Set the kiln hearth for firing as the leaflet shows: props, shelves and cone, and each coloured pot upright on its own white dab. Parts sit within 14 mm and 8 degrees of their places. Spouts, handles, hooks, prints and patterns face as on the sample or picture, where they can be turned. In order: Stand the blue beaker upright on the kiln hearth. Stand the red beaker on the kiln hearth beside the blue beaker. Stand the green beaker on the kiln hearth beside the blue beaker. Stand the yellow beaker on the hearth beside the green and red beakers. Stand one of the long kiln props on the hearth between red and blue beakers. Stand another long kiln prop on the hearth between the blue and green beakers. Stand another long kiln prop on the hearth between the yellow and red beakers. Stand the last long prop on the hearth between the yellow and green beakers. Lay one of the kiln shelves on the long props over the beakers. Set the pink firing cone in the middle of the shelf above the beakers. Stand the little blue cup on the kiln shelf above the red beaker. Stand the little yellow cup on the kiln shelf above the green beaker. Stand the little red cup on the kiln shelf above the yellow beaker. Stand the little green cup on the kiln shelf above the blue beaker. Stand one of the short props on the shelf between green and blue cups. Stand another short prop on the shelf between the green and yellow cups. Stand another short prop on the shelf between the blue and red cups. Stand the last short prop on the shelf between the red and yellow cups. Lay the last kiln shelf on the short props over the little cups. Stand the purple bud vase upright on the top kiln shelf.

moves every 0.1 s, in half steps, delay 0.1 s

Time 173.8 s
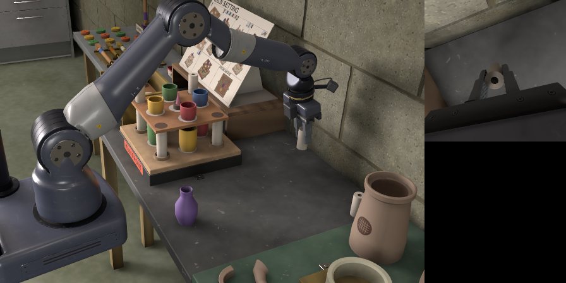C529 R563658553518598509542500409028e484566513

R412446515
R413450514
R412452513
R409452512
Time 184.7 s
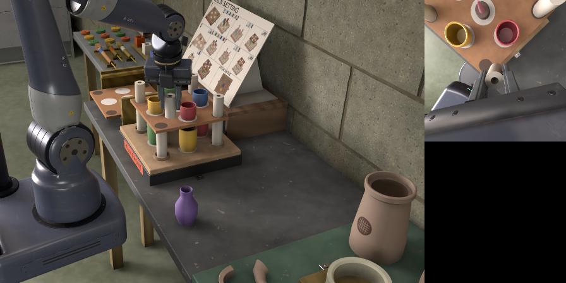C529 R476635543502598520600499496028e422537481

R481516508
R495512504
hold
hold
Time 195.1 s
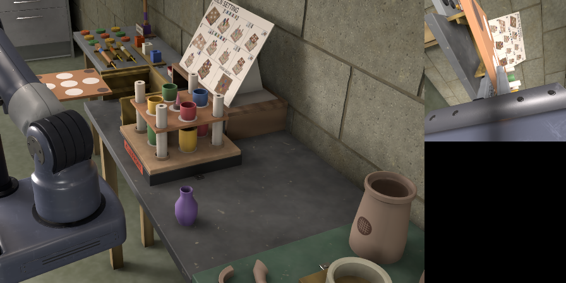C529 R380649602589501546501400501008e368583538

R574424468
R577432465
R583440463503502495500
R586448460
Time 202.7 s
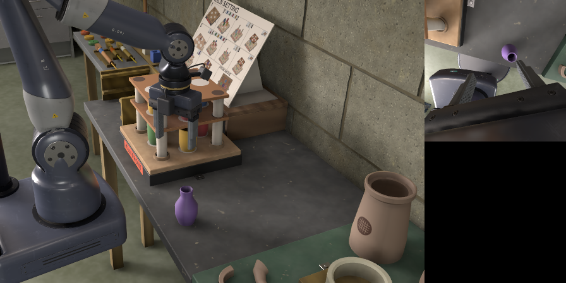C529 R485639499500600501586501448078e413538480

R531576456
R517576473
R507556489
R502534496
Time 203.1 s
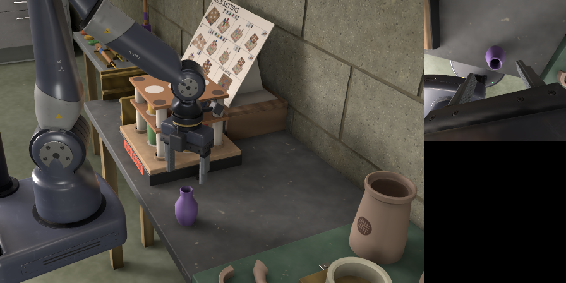C529 R491655491500600501586501448078e430537484

R500516500
hold
hold
hold
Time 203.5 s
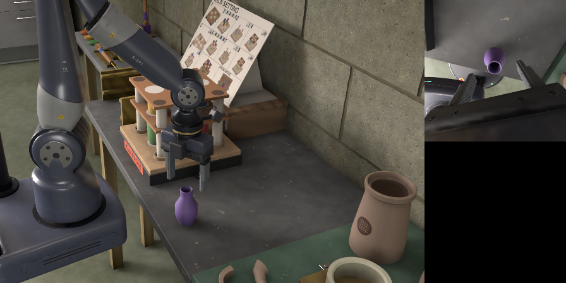C529 R491658490500600500586500448078e434538484

hold
hold
R500500500
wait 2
R500514500
R500532503
R500552503
R500566500
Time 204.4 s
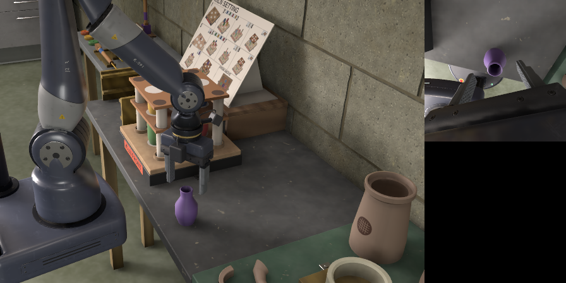C529 R491663491500600500586500449078e441539485

R500566500
R500556500500500500470
R500540500
R500524500
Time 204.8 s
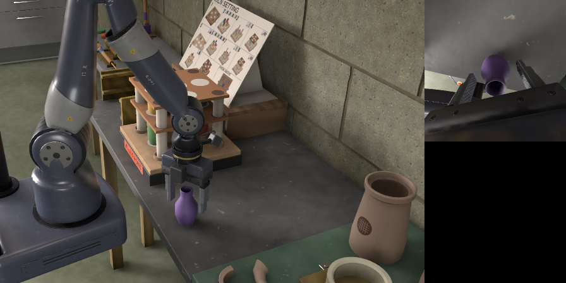C529 R491676491500600500586500449072e455542487

hold
R499502498
hold
hold
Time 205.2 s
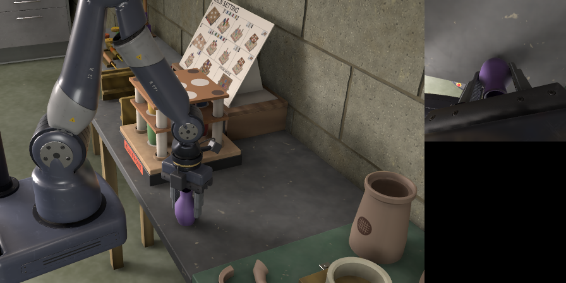C529 R491678491500600500586500449051e456543487

R500500500500500500496
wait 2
R500480500
R500456500
R499426506
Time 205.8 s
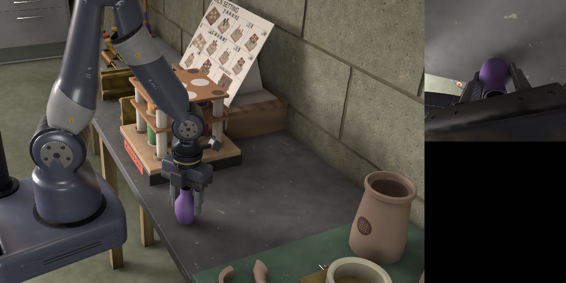C529 R491675491500600500586500449051e455542487

R498408510
R497400518
R496398529
R496402542
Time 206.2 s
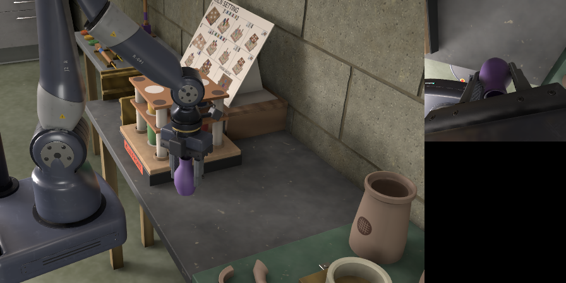C529 R491655494500600500586500448051e434538485

R495408551
R493416560
R492422569
R491428577
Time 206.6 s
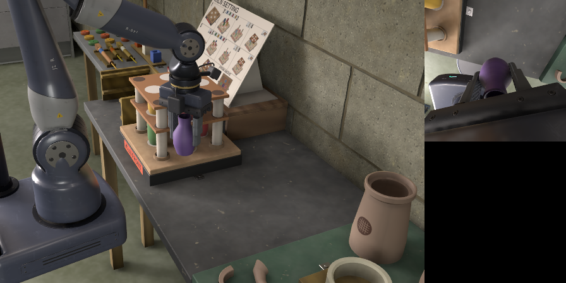C529 R489636506500600500586500449051e420537482

R490438583
R490446589
R489454594
R489460600
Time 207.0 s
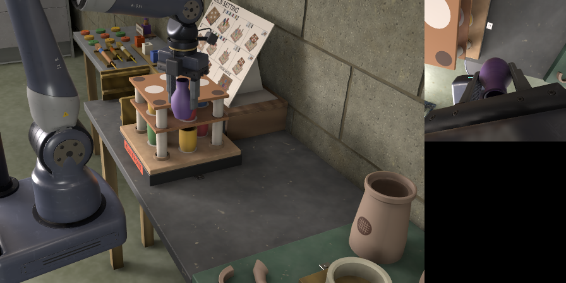C529 R487622524500600500586499449051e419538480

R489466600
R490474601
R488482605
R487490607
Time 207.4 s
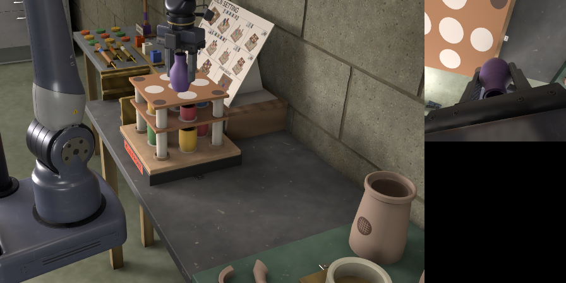C529 R484615549500600500586500449051e429537488

R487496604
R490508591
R493520573
R496526542
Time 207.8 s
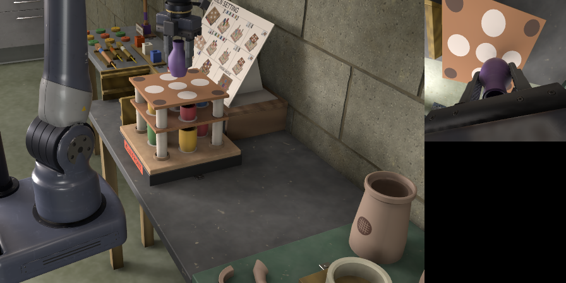C529 R481615568500600499586500449051e435539498

R498524517
R500514500
R500504497
hold
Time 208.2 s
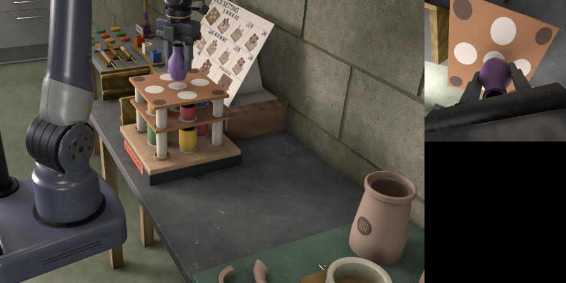C529 R481620572500600500586500449051e437540503

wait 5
R500498497
hold
hold
R499510498
R499520498
R499524498
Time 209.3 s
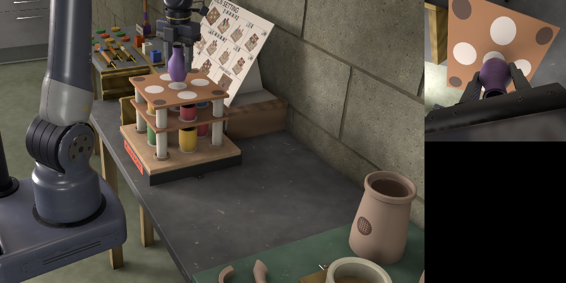C529 R481621571500600500586500449051e437540503

R499520498
R500514497
R502510499500500500518
hold
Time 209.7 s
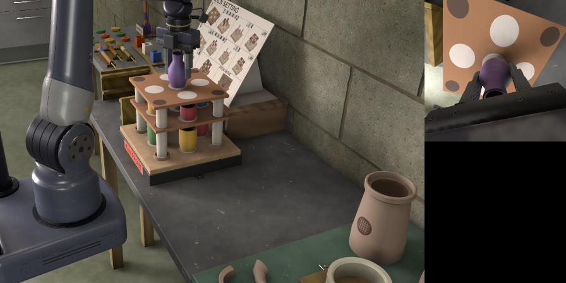C529 R481625571500600500586500449051e438540504

hold
hold
hold
hold
R499482498
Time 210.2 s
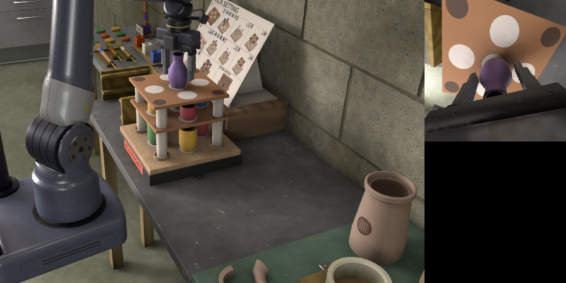C529 R481626571500600500586500449069e438541504

R500462497500500500521
R500438497
R500422497
R497414497
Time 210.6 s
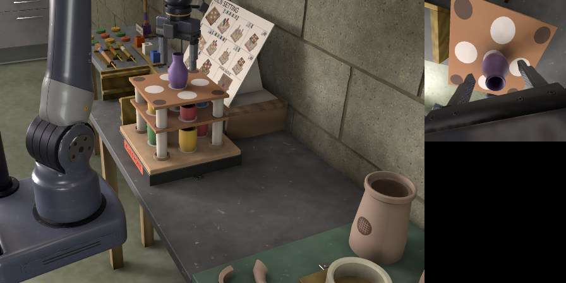C529 R481616571500600500586500449087e437540502

R489418493
R469434484
R450452474
R443468469
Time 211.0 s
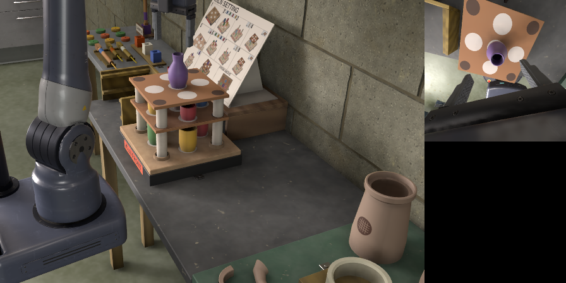C529 R476600569500600500586500449090e434539498

R447484471
R461492478
R475496485
R488498492
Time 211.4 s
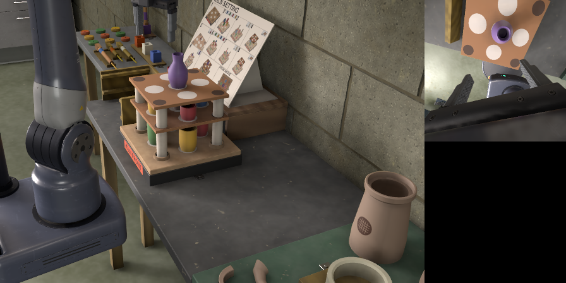C529 R466597564500600500586500449090e428537489

hold
hold
hold
hold
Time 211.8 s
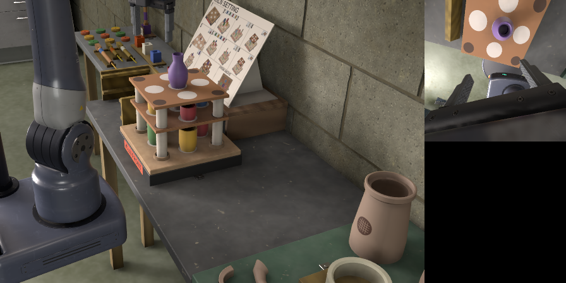C529 R465597563500600500586500449090e428537488

hold
hold
hold
hold
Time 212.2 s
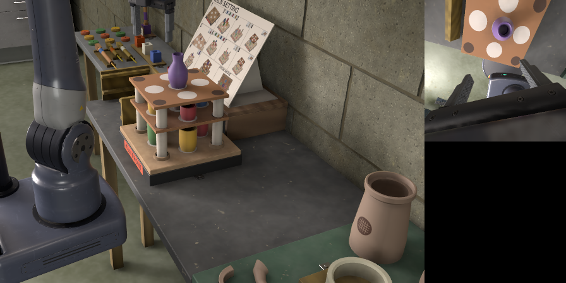C529 R465597563500600500586500449090e428537488

hold
hold
hold
hold
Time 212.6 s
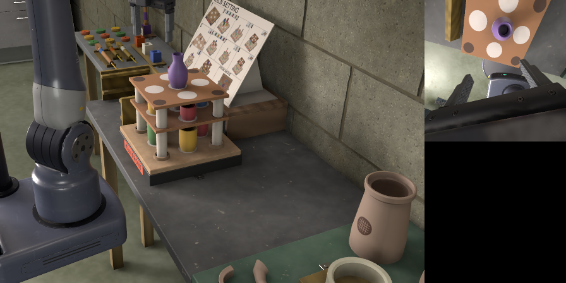C529 R465597564500600500586500449090e428537488

done
